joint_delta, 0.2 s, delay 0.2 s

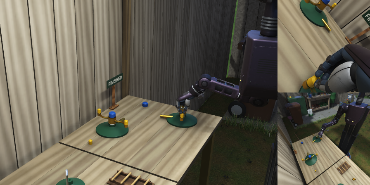R joints -17 24 13 118 24 -66 -1, 371 -297 101, 0 -5 -100, 100 1 0, 2, tips 12 32 104, 20 47 105, 5 47 105, -8 34 55, -18 33 50. Torso joints 849. Base. Camera 185 1286 849, 24 -89 -38, -96 -27 3

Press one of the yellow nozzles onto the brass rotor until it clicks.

R499487484486457523496501t500499500i500500500m500500500r500500500l500500500 B500500500
